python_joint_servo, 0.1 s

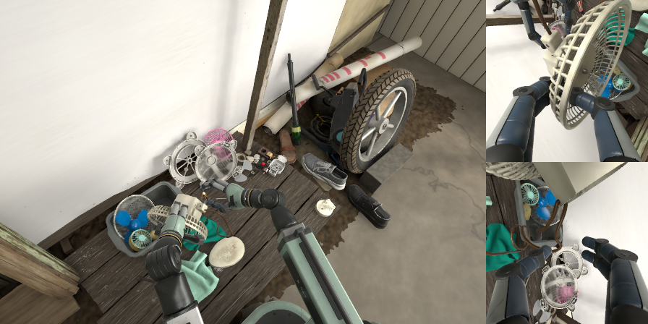R joints 20 91 4 52 -53 -43, 639 -221 414, 78 39 -49, 57 -12 81, 46, tips 0 -33 145, 12 31 147, -12 31 146. L joints -17 107 39 20 -62 -44, 609 -83 508, 58 -50 -65, -25 65 -72, 0, tips 0 -1 140, 12 -12 147, -12 -15 146. Torso joints 19. Camera 250 83 1340, 36 -43 -82, -68 -72 8
right.servo_j([0.352, 1.581, 0.004, 0.908, -0.933, -0.758])
right.gripper.move(0.046)
right.move_thumb(0.000, -0.033, 0.145)
right.move_index(0.012, 0.031, 0.147)
right.move_middle(-0.012, 0.031, 0.146)
left.servo_j([-0.304, 1.876, 0.039, 0.352, -1.078, -0.775])
left.gripper.move(0.000)
left.move_thumb(0.000, -0.001, 0.140)
left.move_index(0.012, -0.012, 0.147)
left.move_middle(-0.012, -0.015, 0.146)
torso.move(0.019)

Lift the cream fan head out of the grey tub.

right.gripper.move(0.044)
right.move_thumb(0.000, -0.031, 0.145)
right.move_middle(-0.012, 0.030, 0.146)
left.servo_j([-0.302, 1.877, 0.038, 0.358, -1.076, -0.777])
left.move_thumb(0.000, -0.024, 0.124)
left.move_index(0.012, 0.016, 0.130)
left.move_middle(-0.012, 0.009, 0.134)
